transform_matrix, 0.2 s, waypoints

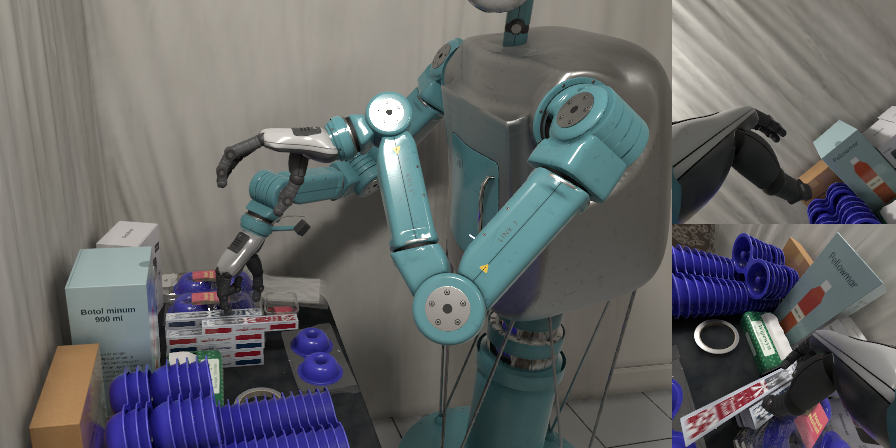R 547 -102 137, -10 -3 -99, 86 51 -10, 31, tips 15 15 124, 15 79 125, 6 44 74. L 541 92 432, 53 0 -85, -85 1 -53, 80, tips 15 1 124, 21 -94 126, 4 -95 125. Camera 610 962 755, -20 -90 -39, -98 20 5
right matrix: -0.506 0.857 -0.096 0.547 0.862 0.505 -0.027 -0.102 0.026 -0.097 -0.995 0.137; gripper: 0.031; thumb: 0.015 0.015 0.124; index: 0.015 0.079 0.125; middle: 0.006 0.044 0.074
left matrix: -0.008 -0.849 0.529 0.541 -1.000 0.008 -0.002 0.092 -0.002 -0.529 -0.849 0.432; gripper: 0.080; thumb: 0.015 0.001 0.124; index: 0.021 -0.094 0.126; middle: 0.004 -0.095 0.125

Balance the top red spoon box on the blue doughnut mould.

right matrix: -0.740 0.669 -0.075 0.531 0.672 0.740 -0.031 -0.102 0.035 -0.073 -0.997 0.139; gripper: 0.028; thumb: 0.015 0.017 0.124; index: 0.015 0.074 0.125
left matrix: -0.016 -0.852 0.523 0.541 -1.000 0.016 -0.005 0.091 -0.004 -0.523 -0.852 0.431; thumb: 0.014 0.001 0.125; middle: 0.004 -0.094 0.125
